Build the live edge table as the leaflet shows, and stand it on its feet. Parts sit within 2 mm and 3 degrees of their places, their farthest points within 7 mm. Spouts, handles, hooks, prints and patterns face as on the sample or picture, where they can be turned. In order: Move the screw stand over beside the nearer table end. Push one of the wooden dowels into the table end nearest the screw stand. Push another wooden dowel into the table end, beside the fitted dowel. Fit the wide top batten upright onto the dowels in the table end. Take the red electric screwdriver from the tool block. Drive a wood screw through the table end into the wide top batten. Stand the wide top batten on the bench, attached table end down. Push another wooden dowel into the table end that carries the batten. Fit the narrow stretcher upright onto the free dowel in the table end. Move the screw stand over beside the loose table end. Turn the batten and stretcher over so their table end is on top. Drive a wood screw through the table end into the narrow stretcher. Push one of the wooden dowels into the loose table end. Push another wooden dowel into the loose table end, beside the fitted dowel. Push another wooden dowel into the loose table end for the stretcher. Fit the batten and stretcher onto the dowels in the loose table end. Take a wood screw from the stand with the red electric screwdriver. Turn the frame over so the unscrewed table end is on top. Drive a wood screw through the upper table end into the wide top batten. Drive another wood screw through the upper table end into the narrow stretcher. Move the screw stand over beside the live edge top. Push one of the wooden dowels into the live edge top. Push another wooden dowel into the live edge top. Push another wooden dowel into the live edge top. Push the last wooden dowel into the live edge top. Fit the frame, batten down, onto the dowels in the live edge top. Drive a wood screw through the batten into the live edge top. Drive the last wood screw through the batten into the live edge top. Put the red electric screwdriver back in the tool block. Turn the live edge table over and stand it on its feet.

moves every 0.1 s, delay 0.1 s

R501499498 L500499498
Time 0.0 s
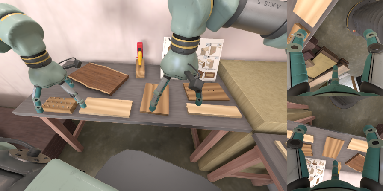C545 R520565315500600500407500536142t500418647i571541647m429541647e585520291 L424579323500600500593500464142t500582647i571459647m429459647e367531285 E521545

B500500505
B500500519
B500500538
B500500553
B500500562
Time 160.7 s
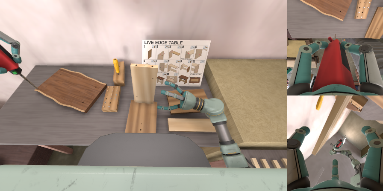C555 R523614328406499533467501406135t500425647i566538647m435537647e591632241 L391559322500600500587500549039t500524645i522484646m471488646e361522262 E501555

R500469454
R500476464
R501483474
R501489484
hold
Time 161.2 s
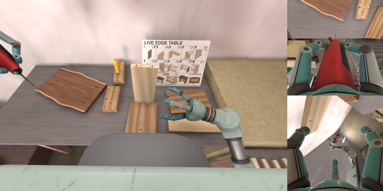C555 R523604313406499533467501406134t500425647i565538647m435537647e594630229 L391559322500600500587500549039t500524645i522484646m471488646e361522263 E501555

hold
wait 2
R501499498
B500502500
B499507500
B497515500
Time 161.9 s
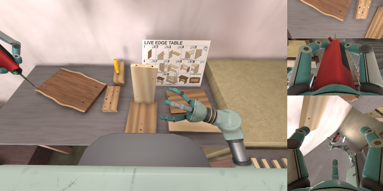C555 R522604312406498533467501406134t500425647i565538647m435537647e593630229 L391559322500600500587500549039t500524645i522484646m471488646e360522263 E501555

B496524500
B495532500
B494539500
B493546500
B492552500
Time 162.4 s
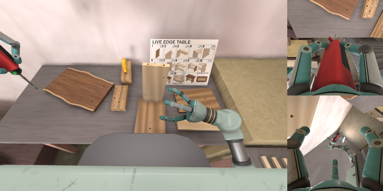C555 R522604312406498533467501406134t500425647i565538647m435537647e596630229 L391559322500600500587500549039t500524645i522484646m471488646e363522263 E501555

B491556500
B491559500
B491562500
B490564499
B490564499
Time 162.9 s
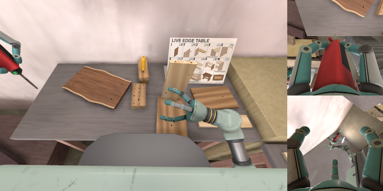C555 R522604312406499533467501406134t500425647i565538647m435537647e597630229 L391559322500600500587500549039t500524645i522484646m471488646e364522263 E501555

B490564500
B490562500
B490560500
B491556500
B492551500
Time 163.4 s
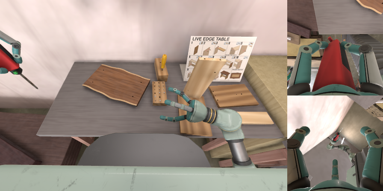C555 R523604312406499533467501406134t500425647i565538647m435537647e598630229 L392560322500600500587500549039t500524645i522484646m471488646e364522263 E501555

B493545500
B494539500
B495532500
B497524500
B498516500
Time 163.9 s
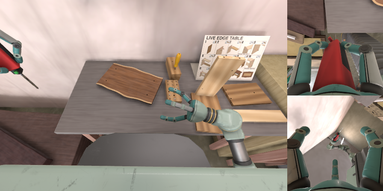C555 R524604312406499533467501406134t500425647i565538647m435537647e596630229 L392560323500600500587500549039t500524645i522484646m471488646e363522264 E501555

Li459524467m544523468 B499508500
hold
hold
hold
hold
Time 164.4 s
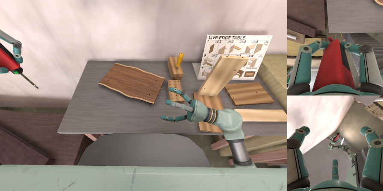C555 R523604312406499533467501406134t500425647i565538647m435537647e593630229 L392559322500600500587500549039t500524645i522484646m472488646e360522263 E501555

hold
hold
hold
hold
hold
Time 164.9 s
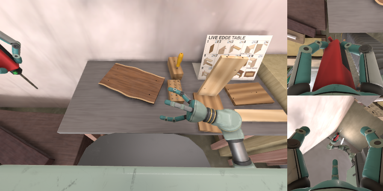C555 R523604312406499533467501406134t500425647i565538647m435537647e594630229 L391559322500600500587500549039t500524645i522484646m472488646e361522263 E501555

R502500499 L502498498
R501505498e500506502 L501503498e501505501
R500512498e500514502 L500511498e501513501
R500521499e500522501 L501520499e501521502
R501527499e499525500 L501526499e500526502
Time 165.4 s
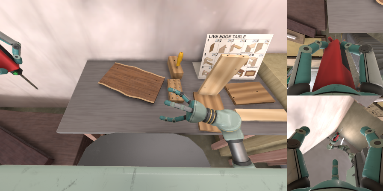C555 R522605312406499533467501406134t500425647i565538647m435537647e594630229 L391560322500600500587500549039t500524645i522484646m472488646e360523263 E501555

R502528499e499525500 L502526499e500526502
R502526499e499525500 L502524499e500525501
R502523499e500524502 L502521498e501523501
R501521499e500524503 L501519498e501522501
R501521499e501524503 L501520498e501522501
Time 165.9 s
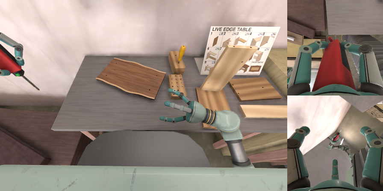C555 R523606312406499533467501406134t500425647i565538647m435537647e593630228 L391561322500600500587500549039t500524645i522484646m472488646e360523263 E501555

R501519499e501524504 L501517499e502521502
R501512499e501520504 L501511499e502516502
R501504499e501511504
hold
hold
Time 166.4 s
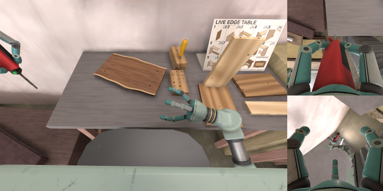C555 R523603312406499533467501406134t500425647i565538647m435537647e594630229 L391559322500600501587500549039t500524645i522484646m472488646e361522263 E501555

hold
hold
hold
E492497
E469488
E436475
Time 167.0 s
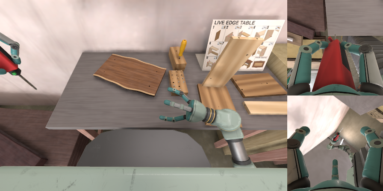C554 R517604313404499527473501404134t500425647i565538647m435537647e594631235 L386560315500600500584500555039t500524645i522484646m472488646e359523253 E497554

E403462
E381453
E375451
E387456
E415467
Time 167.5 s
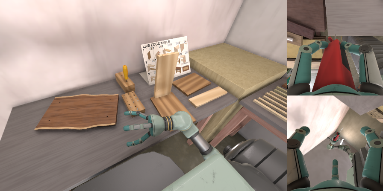C541 R472609309404499473527501404134t500425647i565538647m435537647e578635281 L358564242500600500543500590039t500524645i522484646m472488646e367527175 E466541

hold
hold
hold
hold
hold
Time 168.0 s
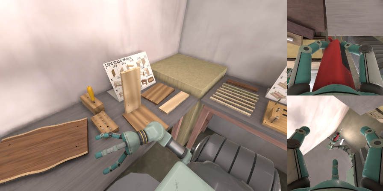C537 R458610302410499457543501410134t500425647i565538647m435537647e567637293 L358566217500600500527500596039t500524645i522484646m472488646e378529153 E456538

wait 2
R501499503504500499500t500506500i495497500m506497500
R500499506508499496500t500511500i490494500m510494500
R498498512516498493500i490494500m510494500
R496497518522497490500t500507500i491494500m510494500
R495496523529495488500t500505500i490494500m510494500
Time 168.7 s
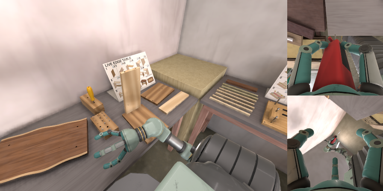C537 R457610306411513456546513412111t500436647i555531647m446531647e567632305 L358566217500600500527500596039t500524645i522484646m472488646e378529153 E456538

R494496526533493485500t500505500i490494500m510494500
R493496528535491484500t500506500i490495500m510494500
R492496528534489483500t500507500i490494500m510494500
R492496528533487483500t500508500i490494500m510494500e466448561
R492496528532485482500t500509500i490494500m510494500e461447553
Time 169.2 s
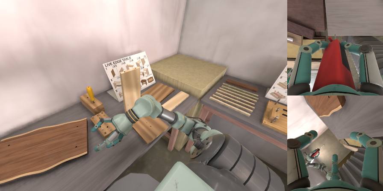C537 R453611320429560463568543440079t500447647i539522647m462522647e558610337 L358566217500600500527500596039t500524645i522484646m472488646e378529153 E456538

R492496528531482482500t500509500i489494500m511494500e456446546
R491496528530481481500t500510500i489494500m511494500e453445539
R491501527527479480500t500512500i489494500m511494500
R491507527525478479500t500512500i489494500m511494500 Lm543524468
R491518527523476478500t500513500i489494500m511494500
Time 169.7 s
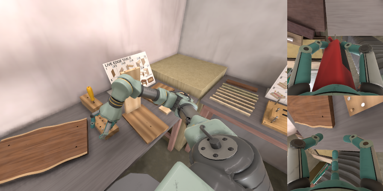C537 R449613333464591480593534485044t500463647i523514647m477513647e538587353 L358566217500600500527500596039t500524645i522484646m471488645e378529153 E456538

R491527526522475477500t500513500i489494500m510494500
R492533524519477478500t500513500i495497500m505497500
R494534521515480481500t500513499i496497499m504498499
R496527516511485486500t500505498i493496497m507496497
R498519510507490490500t500514493i479488488m521488488
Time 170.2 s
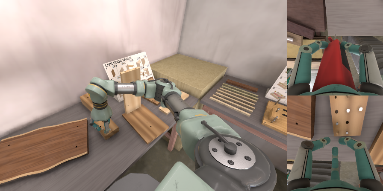C537 R447627343495600496598505520019t500480646i515508646m486508646e519575356 L358566217500600500527500596039t500524645i522484646m471488645e379529152 E456538

R500509505504495495500t500502500i497499499m502499499
Rt500512496i488493493m511493493
Rt500495504i508506505m492506505
Rt500501500i499500500m501500500
Rt500495503i508506504m492506504
